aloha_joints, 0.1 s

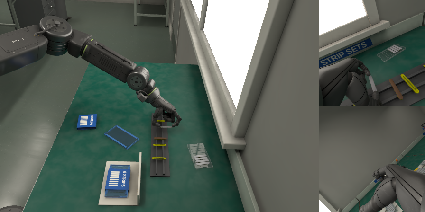R joints 46 42 -32 120 82 -37 74, 485 -30 322, -15 98 -10, 98 16 8, 81, tips 13 -10 103, 18 89 104, 3 90 105, -11 90 102, -24 88 86. L joints 84 119 -111 80 109 -24 17, 237 734 30, 29 -18 -94, -51 -86 0, 25, tips 13 -13 91, 13 -65 91, 5 -36 58, -8 -33 52, -18 -33 47. Torso joints 649. Base. Camera 740 303 630, -63 49 -61, 58 81 5
[1.461, 2.080, -1.932, 1.404, 1.896, -0.418, 0.289, 0.31, 0.013, -0.013, 0.091, 0.013, -0.065, 0.091, 0.005, -0.036, 0.058, -0.008, -0.033, 0.052, -0.018, -0.033, 0.047, 0.797, 0.741, -0.552, 2.101, 1.435, -0.651, 1.292, 1.00, 0.013, -0.010, 0.103, 0.018, 0.089, 0.104, 0.003, 0.090, 0.105, -0.011, 0.090, 0.102, -0.024, 0.088, 0.086, 0.649, 0.000, 0.000, 0.000]

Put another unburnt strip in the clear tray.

[1.365, 1.886, -1.863, 1.278, 1.820, -0.404, 0.502, 0.26, 0.013, -0.015, 0.090, 0.013, -0.064, 0.091, 0.005, -0.036, 0.059, -0.008, -0.034, 0.052, -0.018, -0.034, 0.047, 0.798, 0.741, -0.552, 2.101, 1.435, -0.652, 1.292, 1.00, 0.013, -0.010, 0.103, 0.018, 0.089, 0.104, 0.003, 0.090, 0.105, -0.011, 0.090, 0.102, -0.024, 0.088, 0.086, 0.649, 0.000, 0.000, 0.000]
